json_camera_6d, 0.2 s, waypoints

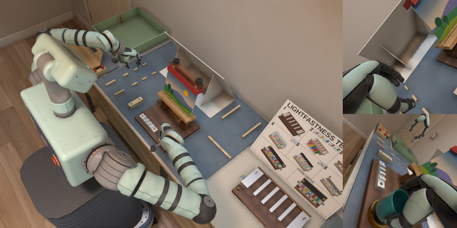R -29 95 1292, -4 41 91, -14 -91 40, 43, tips 12 10 104, 18 65 105, 3 65 106. L -187 -239 1384, 1 59 81, -88 39 -27, 38, tips 13 -14 104, 18 -64 105, 3 -65 105. Base. Camera 1192, 1 -58 -81
{"right": {"position": [-0.029, 0.095, 1.292], "rotation": [-0.989, 0.116, -0.094, -0.144, -0.906, 0.399], "gripper": 0.043, "thumb": [0.012, 0.010, 0.104], "index": [0.018, 0.065, 0.105], "middle": [0.003, 0.065, 0.106]}, "left": {"position": [-0.187, -0.239, 1.384], "rotation": [0.472, 0.707, -0.527, -0.881, 0.386, -0.273], "gripper": 0.038, "thumb": [0.013, -0.014, 0.104], "index": [0.018, -0.064, 0.105], "middle": [0.003, -0.065, 0.105]}, "base": [0.000, 0.000, 0.000]}

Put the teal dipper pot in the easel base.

{"right": {"position": [-0.029, 0.098, 1.299], "rotation": [-0.989, 0.116, -0.094, -0.144, -0.906, 0.399], "gripper": 0.028, "thumb": [0.013, 0.019, 0.103], "index": [0.017, 0.059, 0.104], "middle": [0.003, 0.062, 0.105]}, "left": {"position": [-0.187, -0.239, 1.384], "rotation": [0.472, 0.707, -0.527, -0.881, 0.386, -0.272], "gripper": 0.038, "thumb": [0.013, -0.014, 0.104], "index": [0.018, -0.063, 0.105], "middle": [0.003, -0.065, 0.105]}, "base": [0.000, 0.000, 0.000]}
